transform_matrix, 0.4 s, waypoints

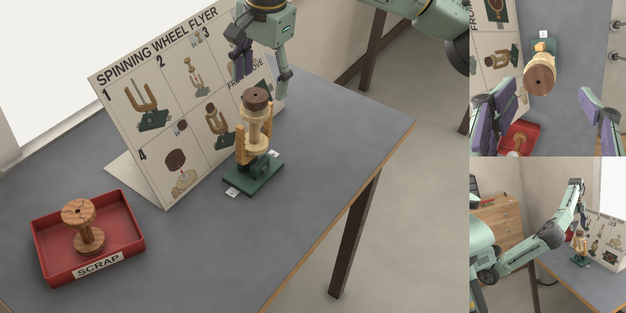R 753 -77 258, 2 0 -100, -99 16 -2, 77. Base. Camera 409 510 763, 40 -58 -72, -83 -56 -1
matrix: -0.156 -0.987 0.023 0.753 -0.988 0.156 -0.004 -0.077 0.000 -0.024 -1.000 0.258; gripper: 0.077
base: 0.000 0.000 0.000

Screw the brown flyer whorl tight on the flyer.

matrix: -0.156 -0.976 0.150 0.675 -0.988 0.155 -0.019 -0.067 -0.005 -0.151 -0.988 0.268; gripper: 0.090
